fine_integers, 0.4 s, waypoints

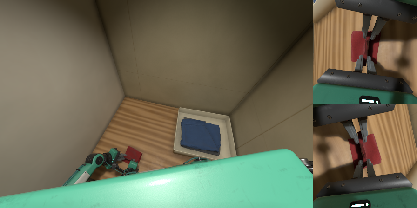R 328 117 46, 61 -5 -79, 66 -51 55, 13. L 374 179 47, 21 -57 -79, -66 51 -55, 13. Base. Head -9 52. Camera 127 -9 906, 61 -9 -79, -15 -99 0
32782,11718,4643,23283,13064,7655,1279,37393,17858,4741,11636,-26986,9997,1257,0,0,0,-1506,9019

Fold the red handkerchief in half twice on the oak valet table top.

32545,11864,4306,23254,12925,7689,957,37182,17983,4350,11639,-26978,10001,947,-3,3,1,-1488,9048
